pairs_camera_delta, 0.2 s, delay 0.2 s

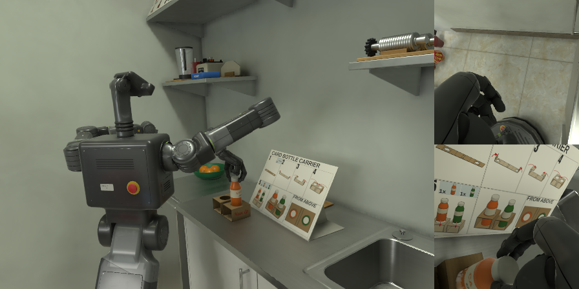R 81 155 1350, 5 98 19, 97 0 -24, 27, tips 15 25 124, 24 66 125, 6 68 125, -10 43 56, -22 42 51. L -369 125 1682, 47 88 8, 86 -43 -29, 18, tips 17 -24 106, 17 -70 108, 6 -44 74, -10 -40 66, -22 -39 60. Base. Camera 1507, -6 -98 -19

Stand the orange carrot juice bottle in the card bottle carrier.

R: position x=+0 y=+30 z=+7 rotation rx=+0.0 ry=-0.1 rz=+0.0 grip=-15 thumb thumb_x=+2 thumb_y=+21 thumb_z=-6 index index_x=-2 index_y=-12 index_z=-3 middle middle_x=+0 middle_y=-10 middle_z=-3 ring ring_x=+0 ring_y=+0 ring_z=+0 little little_x=+1 little_y=-1 little_z=+0 | L: position x=+0 y=+0 z=+0 rotation rx=+0.0 ry=+0.0 rz=-0.1 grip=+1 thumb thumb_x=+0 thumb_y=+0 thumb_z=+0 index index_x=+0 index_y=+0 index_z=+0 middle middle_x=+0 middle_y=+0 middle_z=+0 ring ring_x=+0 ring_y=+0 ring_z=+0 little little_x=+1 little_y=+0 little_z=+0
